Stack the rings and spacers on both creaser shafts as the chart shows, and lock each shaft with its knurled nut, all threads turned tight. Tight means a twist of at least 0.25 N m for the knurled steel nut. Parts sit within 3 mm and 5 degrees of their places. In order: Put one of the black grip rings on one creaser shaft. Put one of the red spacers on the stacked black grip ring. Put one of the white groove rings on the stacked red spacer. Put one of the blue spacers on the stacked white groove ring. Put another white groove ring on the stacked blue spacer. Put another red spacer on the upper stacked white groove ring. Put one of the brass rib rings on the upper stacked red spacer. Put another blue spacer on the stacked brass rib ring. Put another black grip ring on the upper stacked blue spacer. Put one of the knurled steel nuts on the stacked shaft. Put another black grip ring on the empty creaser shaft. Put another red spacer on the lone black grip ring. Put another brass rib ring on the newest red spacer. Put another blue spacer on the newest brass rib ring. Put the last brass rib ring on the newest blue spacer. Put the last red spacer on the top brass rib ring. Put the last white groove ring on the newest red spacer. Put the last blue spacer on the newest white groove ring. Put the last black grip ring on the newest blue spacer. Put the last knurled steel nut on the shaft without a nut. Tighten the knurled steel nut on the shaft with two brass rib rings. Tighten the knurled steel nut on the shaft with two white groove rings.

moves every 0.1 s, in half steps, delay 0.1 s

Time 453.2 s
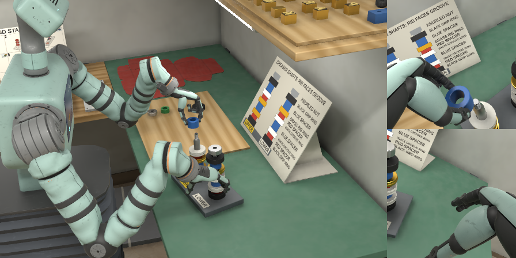C529 R500701524495594534599500514080t513490603i518589604m503590605e431715492 L492689597513593465407500465019t513485604i512443605m505463553e432703641

L501534489
L498540499
L497542503
L498544501
L498540501
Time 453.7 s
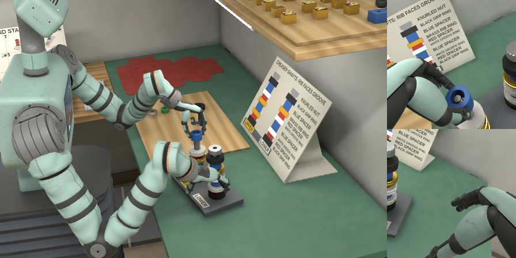C529 R500701523495594534599500514080t513490603i518589604m503590605e431715492 L494699593514593465407500464019t513485604i512443605m505463553e427706643

L498530501
L498516501
L498504501
Lt500486497m500499499
hold
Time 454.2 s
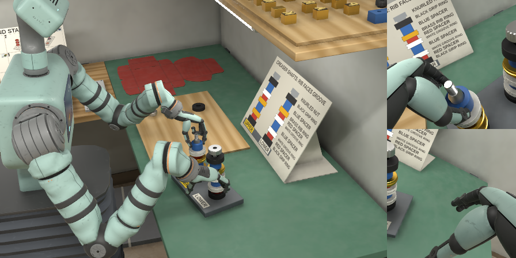C529 R500701523495594534599500514080t513490603i518589604m503590605e431715492 L494706593514593465407500465019t512485604i512443605m505463553e423707646

hold
hold
hold
L496498501
L497498503
